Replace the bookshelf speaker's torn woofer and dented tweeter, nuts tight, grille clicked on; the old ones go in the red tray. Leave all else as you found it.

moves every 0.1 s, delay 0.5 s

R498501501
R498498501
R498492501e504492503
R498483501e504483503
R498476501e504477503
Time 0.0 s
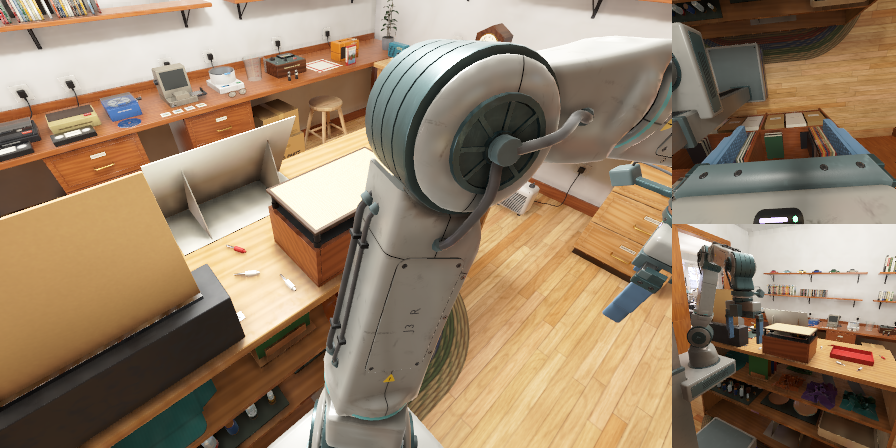C542 R600596321499600500578501562110e513523307 E461543

R498473501e504478501
R498475501e504479501
R498478501e505479503
R498479501e505479504
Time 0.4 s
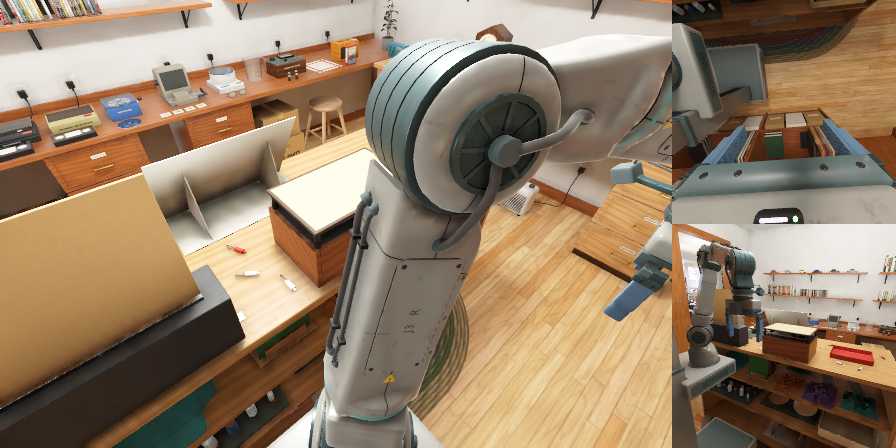C542 R600595321499600500578501562110e513525307 E461543

R498479501e505479504
R498483501e505479504
R498491501e505485505
hold
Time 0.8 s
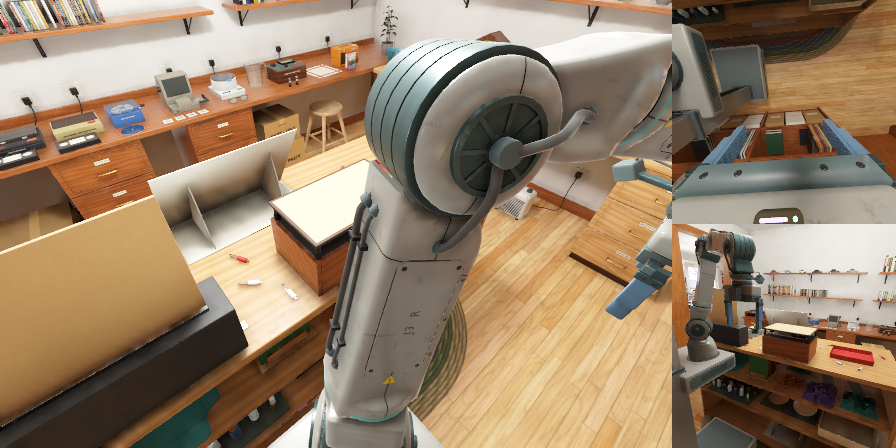C542 R600594321499600500578501562110e513524306 E461543

hold
hold
hold
hold
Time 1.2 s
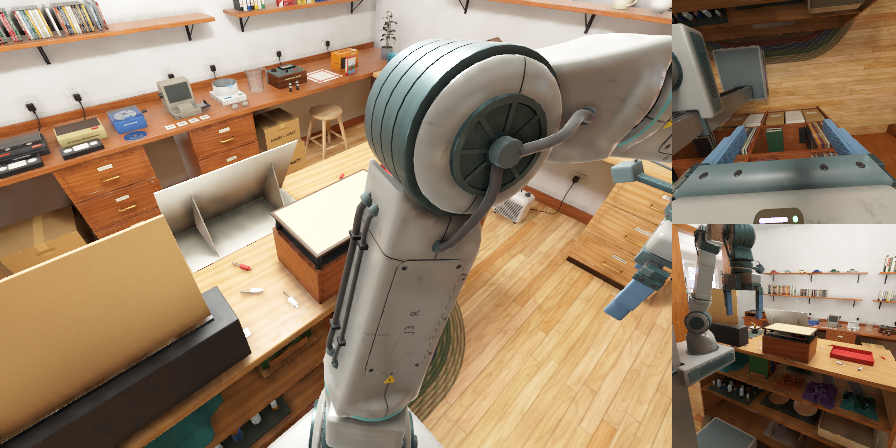C542 R600595322499600500578501562110e513524307 E461543

E505500
E526502
E559505
E593508
E616510
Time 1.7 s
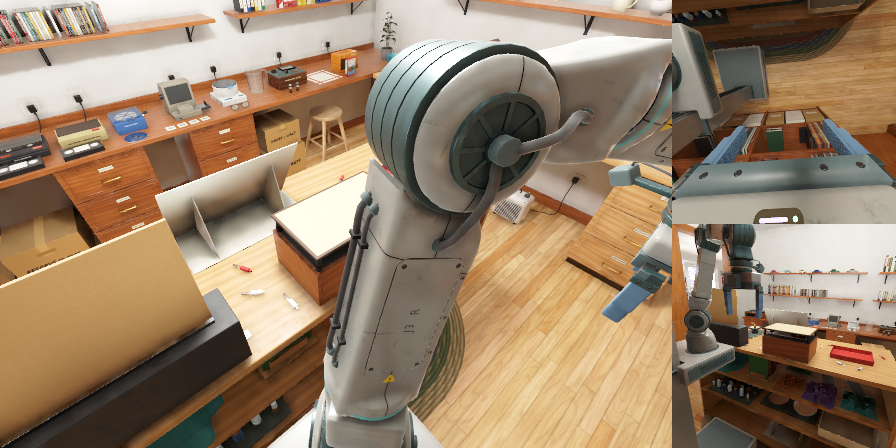C542 R600596321499600500578501562110e513523307 E461543

E619510
E602509
E568506
hold
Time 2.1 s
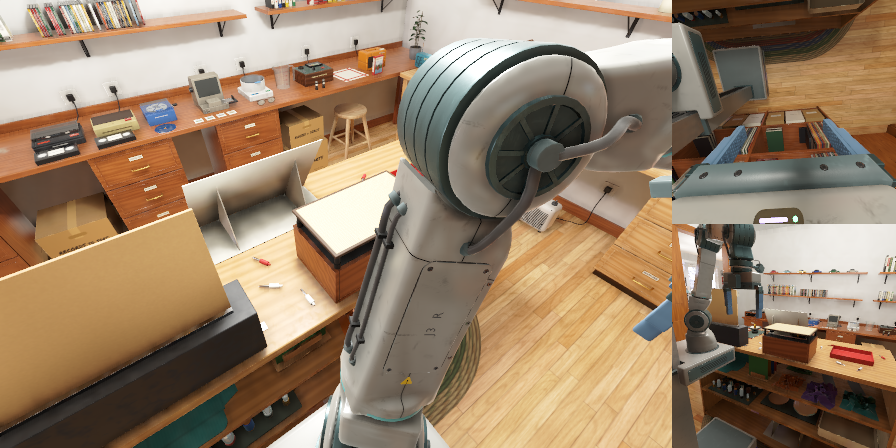C542 R610596308499600500585501552110e522523305 E468543

hold
hold
hold
hold
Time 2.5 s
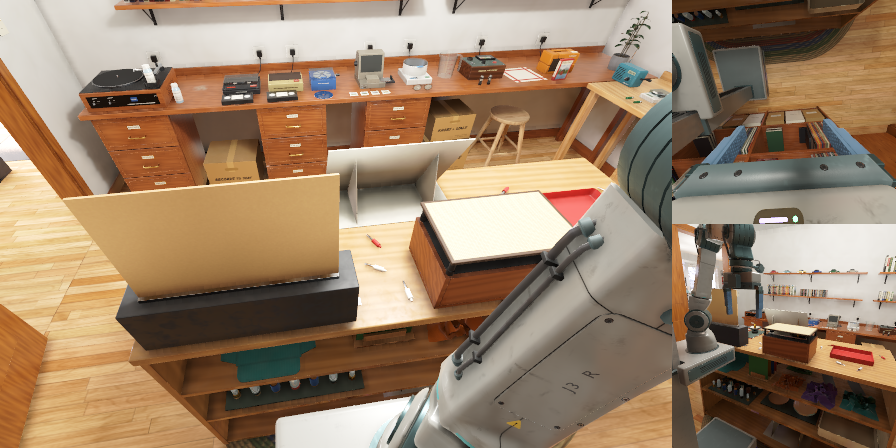C545 R631595250499600501600501509110e551523286 E494546

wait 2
B499500493
B498500479
B496500460
R499501500 B494500443
B493500432
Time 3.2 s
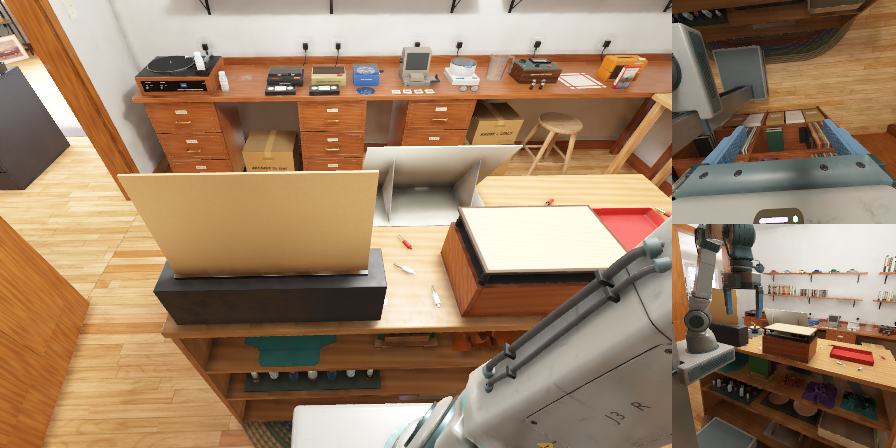C545 R632595239499600501600501501110e555522281 E499546

B492501425
B492501423
B492501425
B493501432
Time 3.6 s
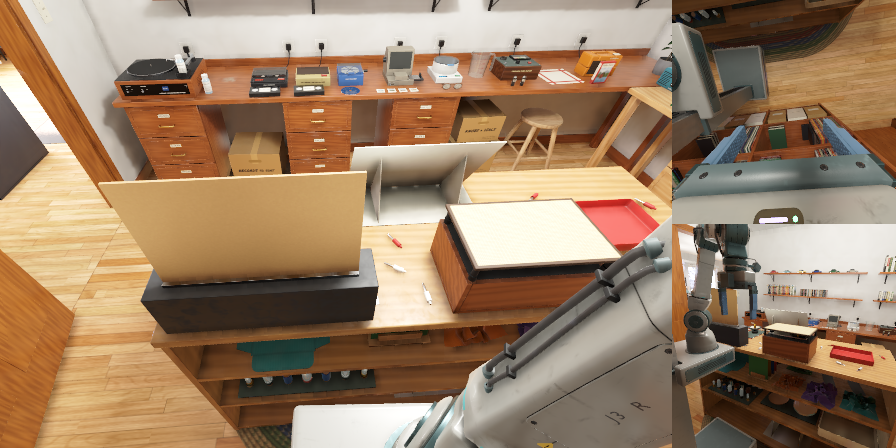C545 R632595239499600501600501501110e554522282 E499546

B494501443
B495501457
B497500475
R499500503
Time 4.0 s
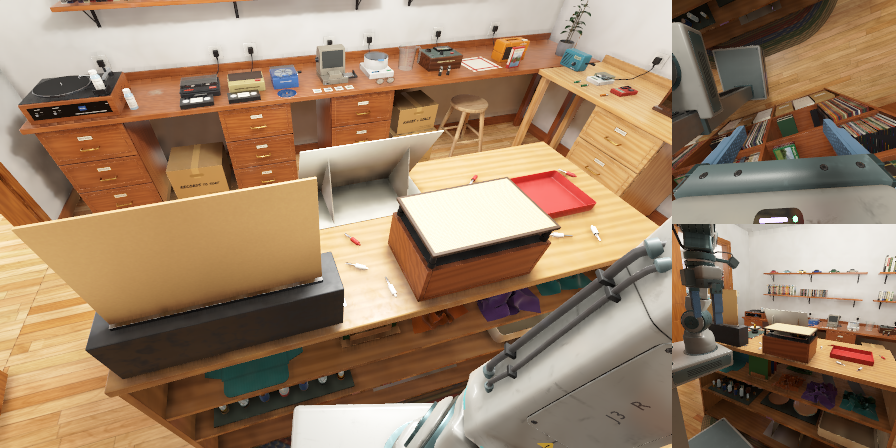C545 R632595239499600501600501501110e554522282 E499546

B500500499
B500500499
B500500496
B499500493
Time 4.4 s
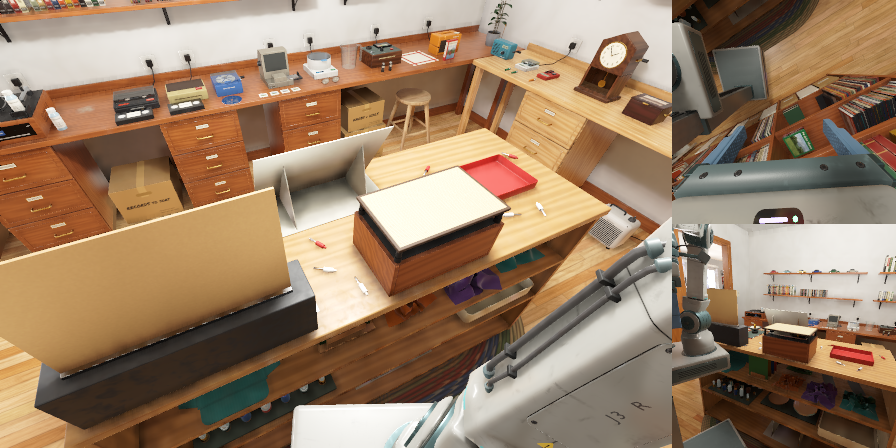C545 R632595239499600501600501501110e555522282 E499546

R498501502 B499500490
B499500488
B499501487
B499501486
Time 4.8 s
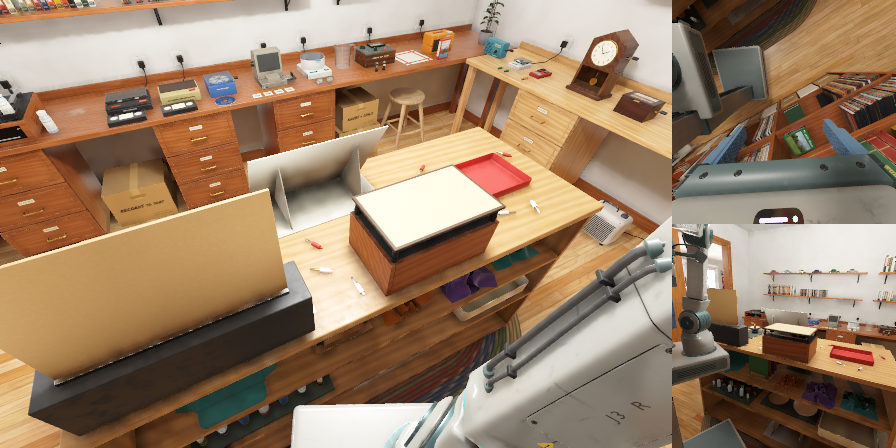C545 R632595239499600501600501501110e555522281 E499546

B498501486
B498501485
B498501484
B499501482
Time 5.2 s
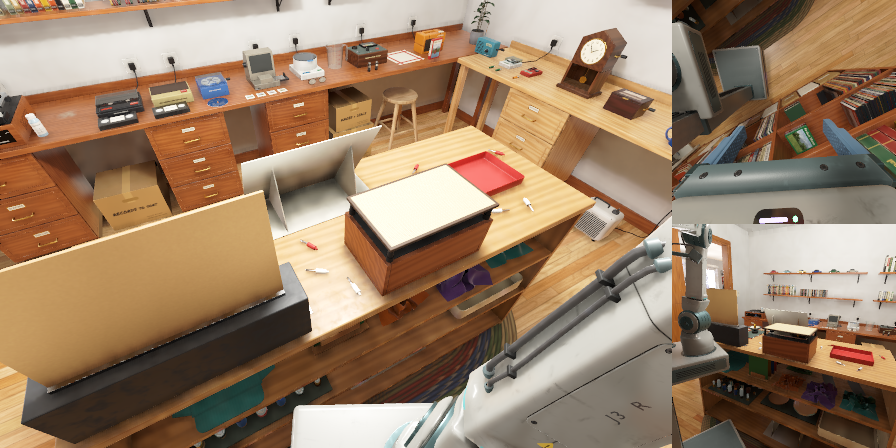C545 R632595239499600501600501501110e555522281 E499546

B498501481
B498501481
B498501481
B498501482
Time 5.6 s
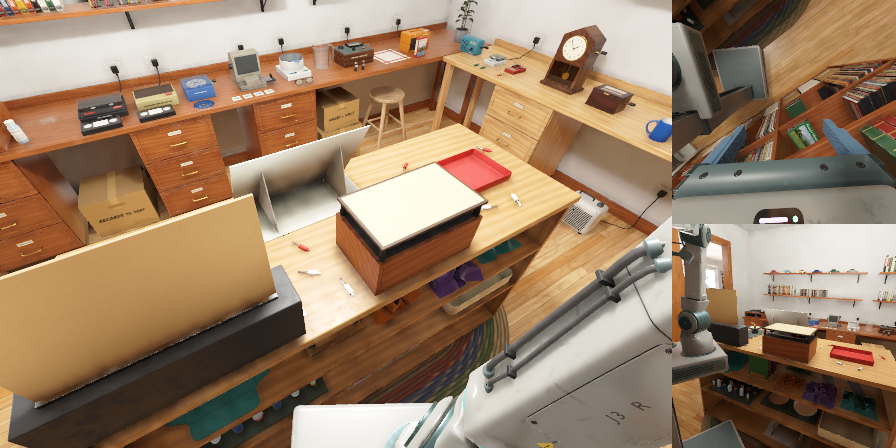C545 R632595239499600501600501501110e555522281 E499546

B498501481
B498501481
B498501481
B498501482
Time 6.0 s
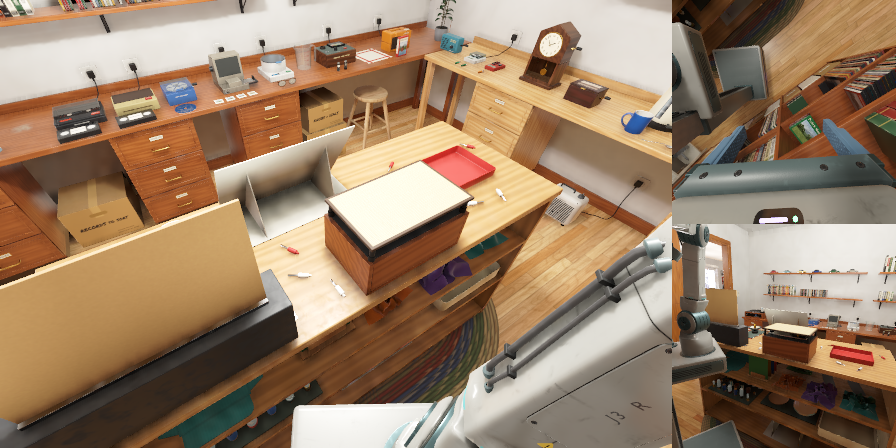C545 R632595239499600501600501501110e555522281 E499546

B498501483
B499501484
B499501485
B499501486
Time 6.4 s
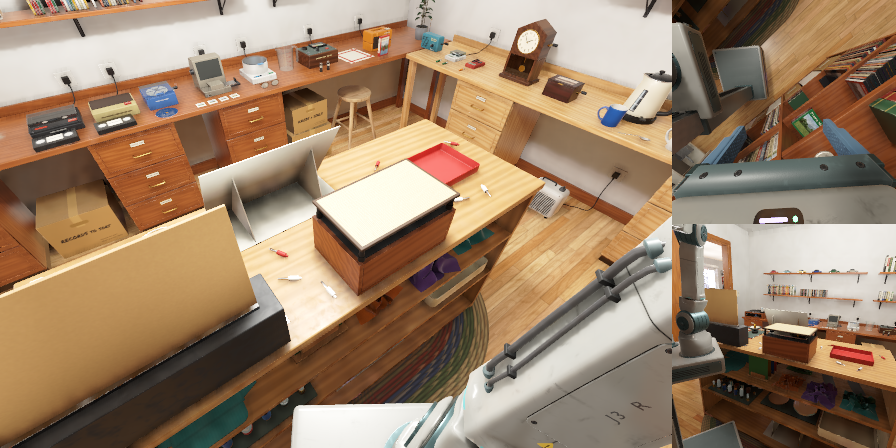C545 R632595239499600501600501501110e555522281 E499546

B499501487
B499501489
B499501491
B499501492
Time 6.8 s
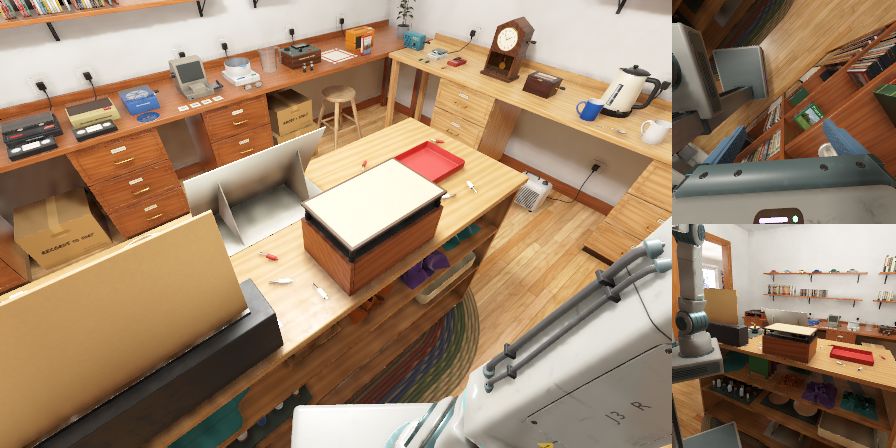C545 R632595239499600501600501501110e555522281 E499546

B499501494
B500501496
hold
B500501499
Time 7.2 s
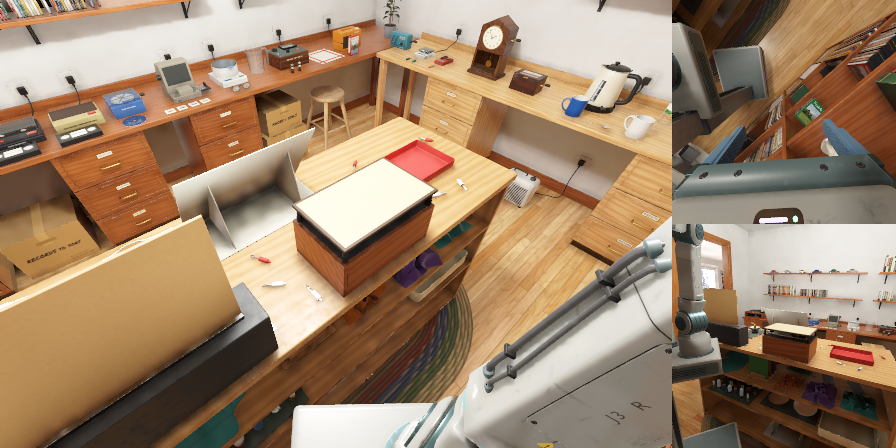C545 R632595239499600501600501501110e555522281 E499546

B500501498
B499501497
B499501495
B499501493
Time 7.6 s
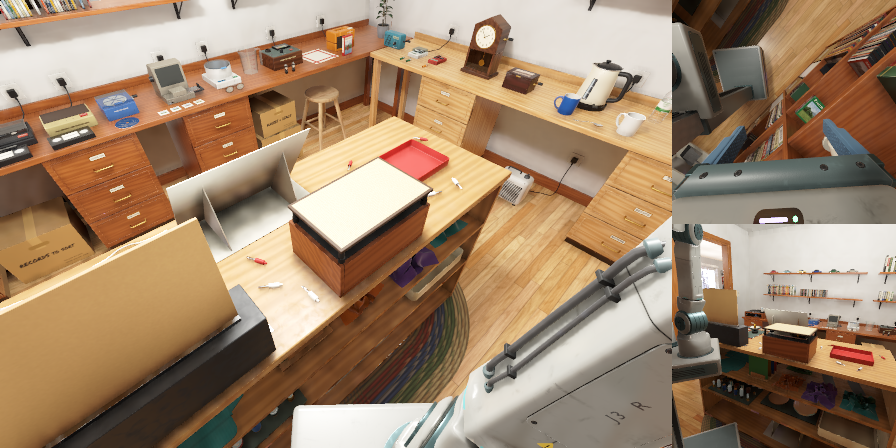C545 R632595239499600501600501501110e555522281 E499546

B500501493
B500501491
B499501491
B499501490
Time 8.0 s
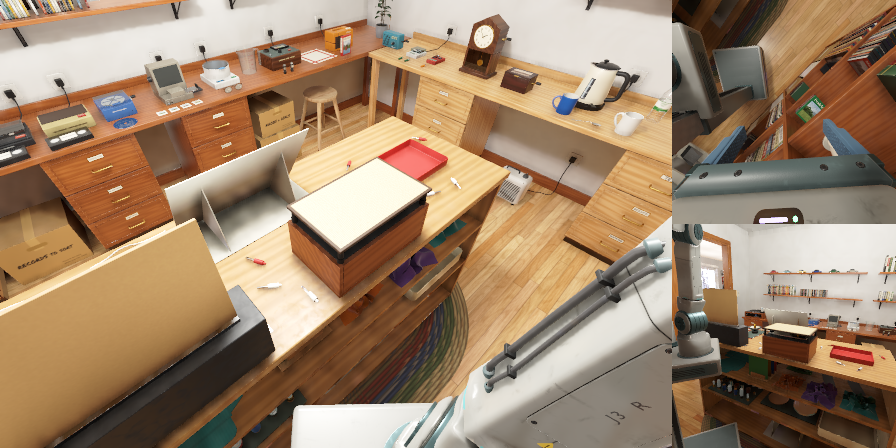C545 R632595239499600501600501501110e555522281 E499546

B499501492
B499501493
B499501494
B500501495
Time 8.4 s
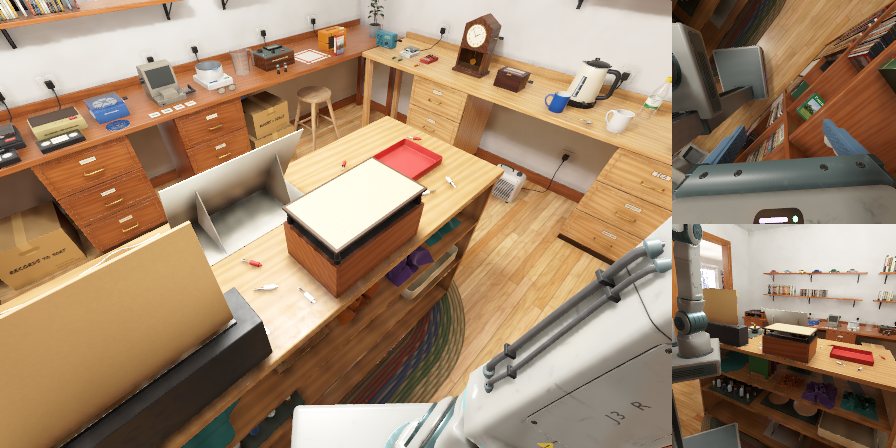C545 R632595239499600501600501501110e555522281 E499546

hold
hold
hold
hold
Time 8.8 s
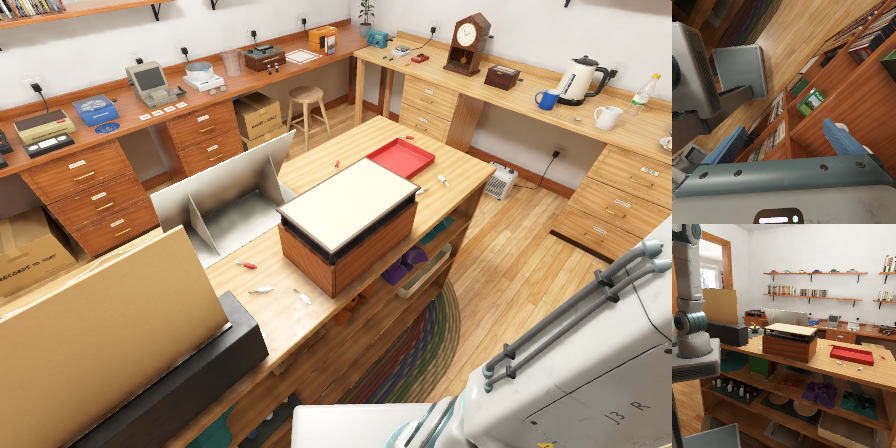C545 R633595239500600499600500501110e555522281 E499546

hold
R497500500500500500500 B500500500
hold
hold
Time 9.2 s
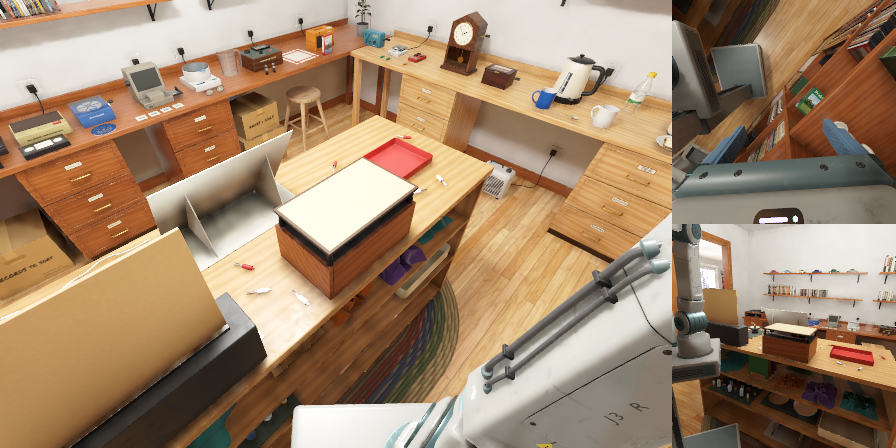C545 R632595239500600499600500501110e554522280 E499546

hold
hold
hold
hold
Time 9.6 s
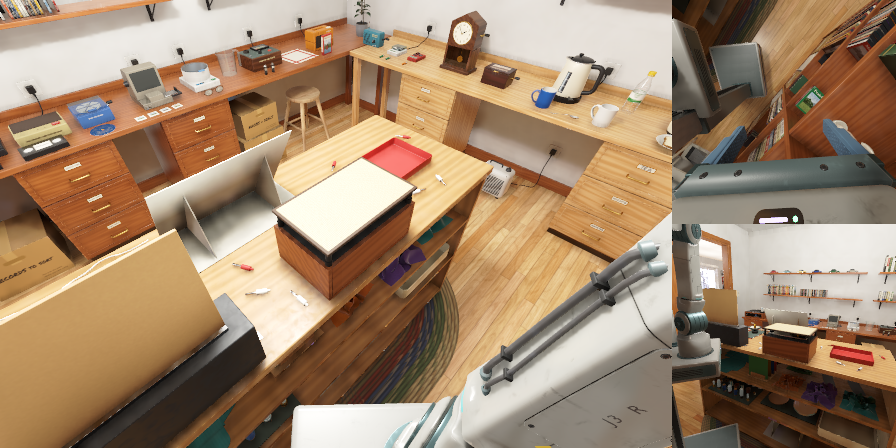C545 R632595238501600497600499500110e552522279 E499546

hold
hold
hold
R498501502500500500500
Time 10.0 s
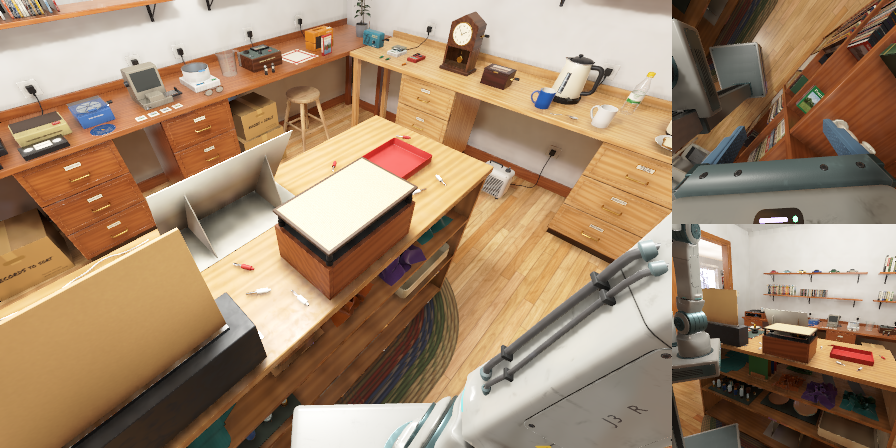C545 R632595239500600498600500500110e553522280 E499546

hold
hold
hold
hold
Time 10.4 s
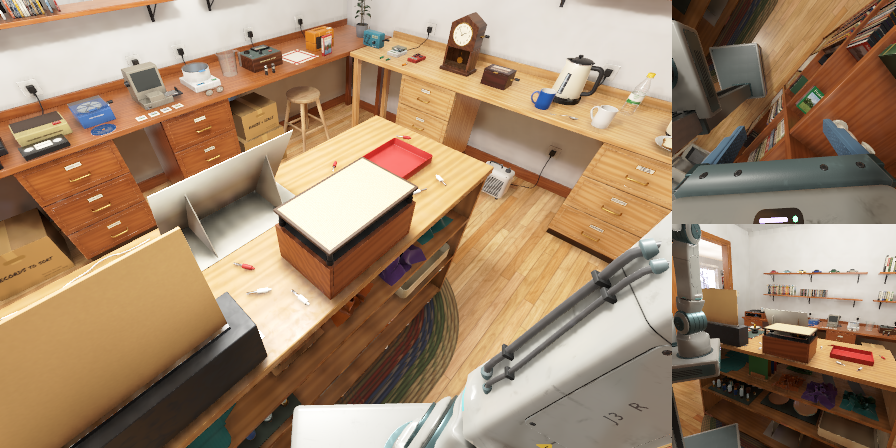C545 R633595239501600498600499500110e554522281 E499546

R495500516
R490501531500500500460
R484504547502500502460
R480508553505501505460
R475514560509502509460
R473519565511502511477
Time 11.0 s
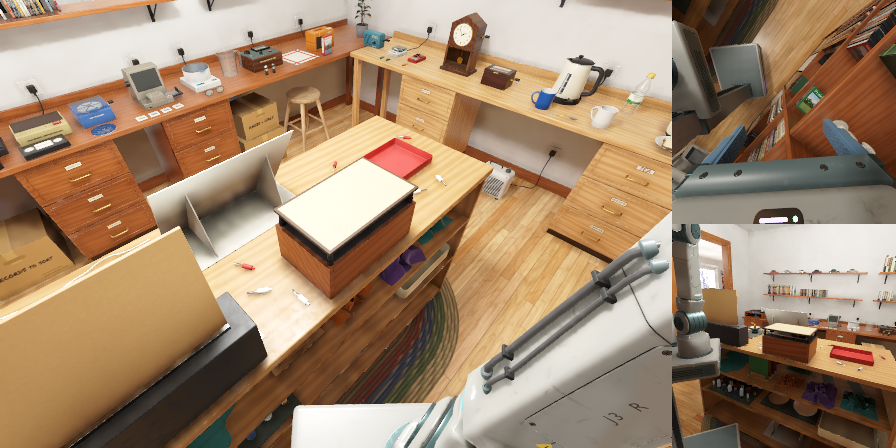C545 R633595239500600499600500500110e554522281 E499546

R470520567512503513500
R468518566513503514500
R465516565513503516500
R464515565512503516500
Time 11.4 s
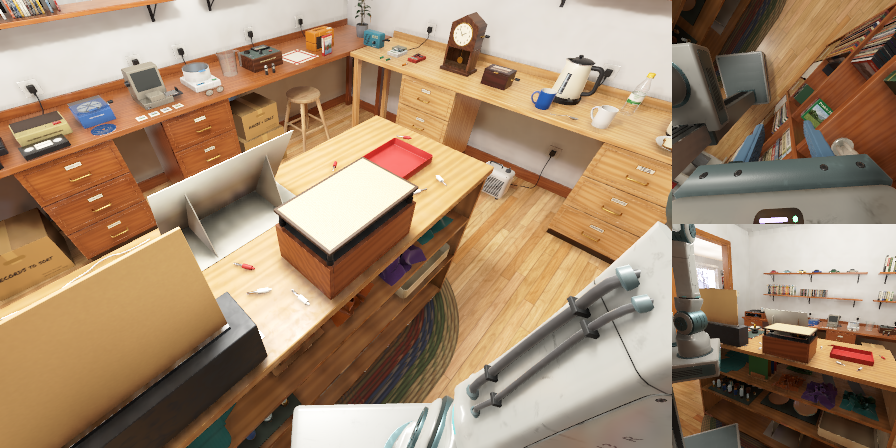C545 R628596254498600501600502500049e545520275 E499546

R462512565511503517500
R459510563511503517500
R457508561511503518500
R455506560511503519500
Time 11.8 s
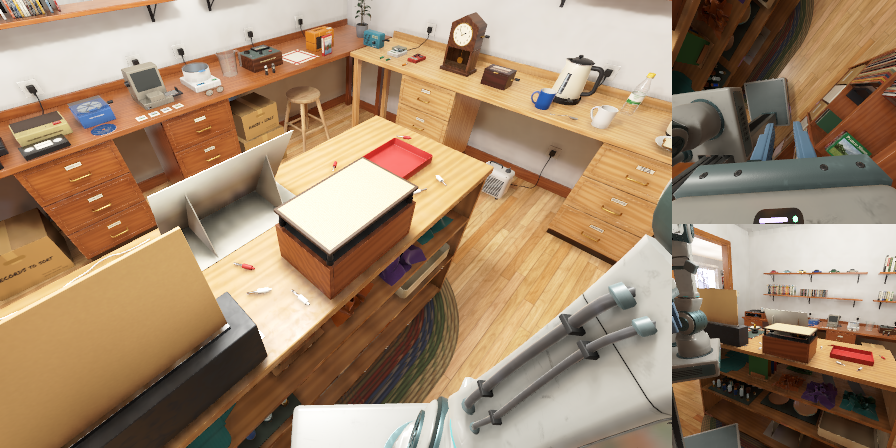C545 R617603279482597517598519498026e544520275 E499546

R454504559510503520500
R453502558509504521500e501503518
R451500556507504522500e500503519
R450499555507504523500e500504519
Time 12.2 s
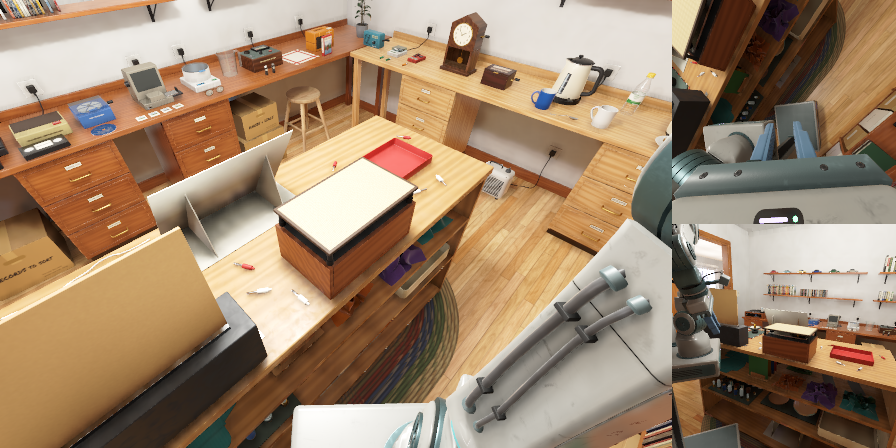C545 R602608304462587532591540499026e545521281 E499546

R449497553506504525500
R448496551505504526500
R446495550503505527500
R445495549502505529500
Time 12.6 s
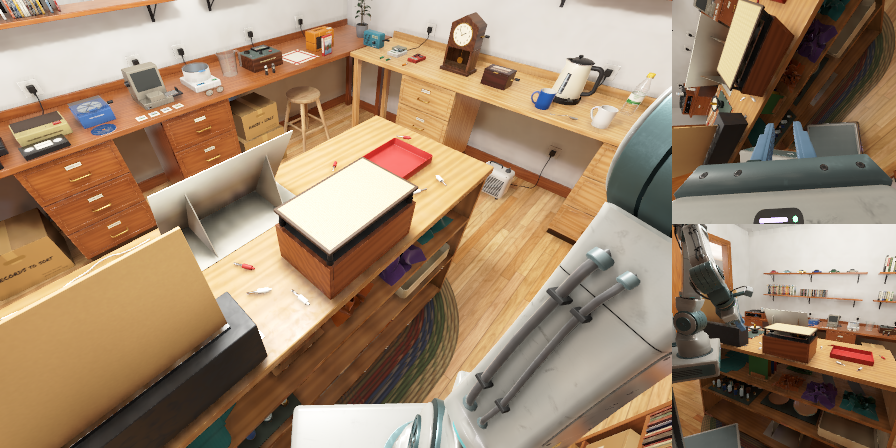C545 R584609327443569544577563502026e546522288 E499546

R447495545500505530500
R451496541498505529500
R460498533498505524500
R471499523499504517500
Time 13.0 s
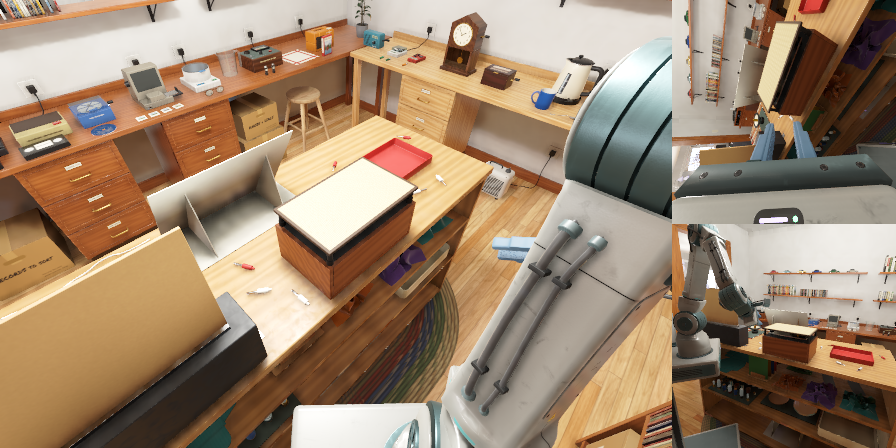C545 R564608348426544551553585504026e546524299 E499546

R484500512499502509500
hold
hold
hold
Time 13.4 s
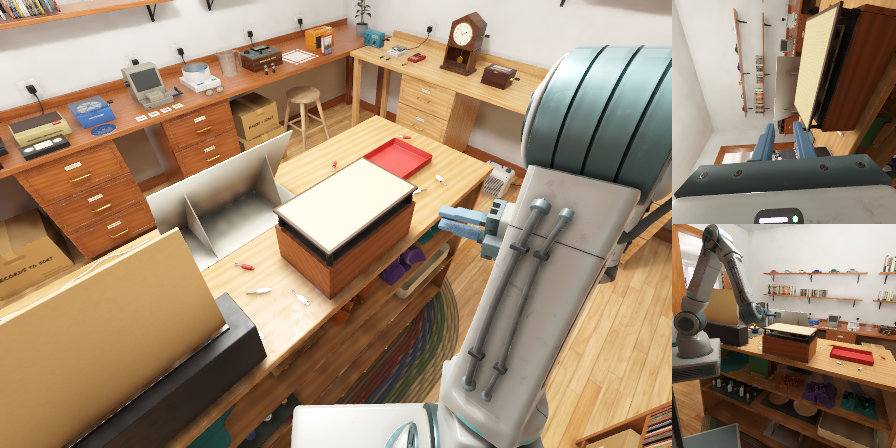C545 R543605365418513556516599501026e544529310 E499546

hold
hold
hold
R493500499
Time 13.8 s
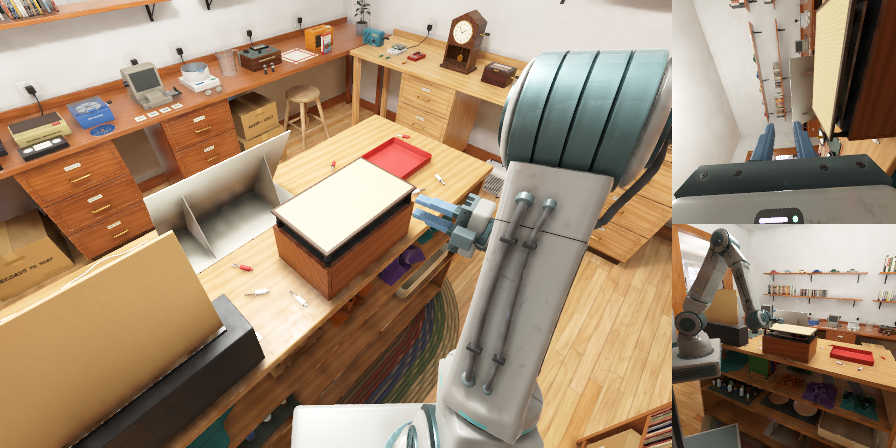C545 R535605370419500558500600499026e541531313 E499546

R492501500
R494502501
hold
hold
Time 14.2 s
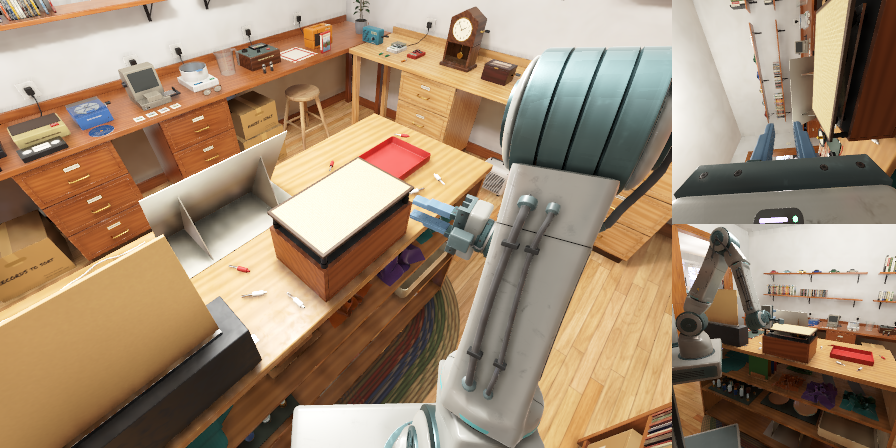C546 R532606368419500558500600499026e537530309 E499546

hold
B500500497
B500500490
R499501502 B501500478
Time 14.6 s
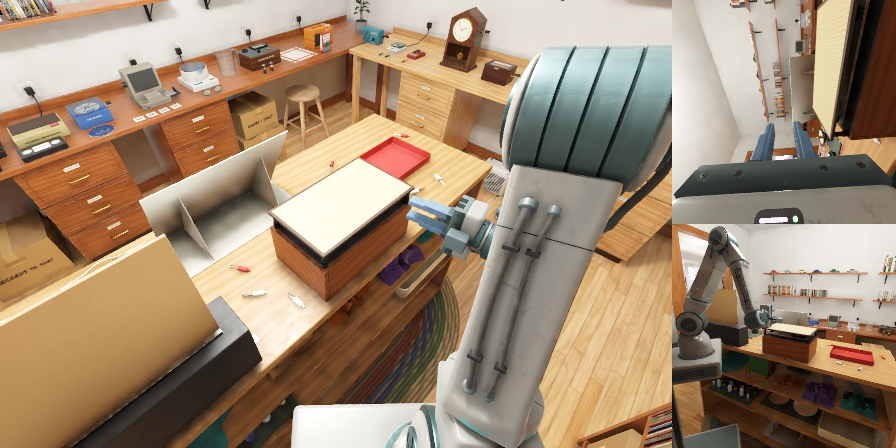C546 R531605368419501558500600500026e537529309 E499546

B501500465
B502500452
R500501501500501500500 B503500440
B504500429
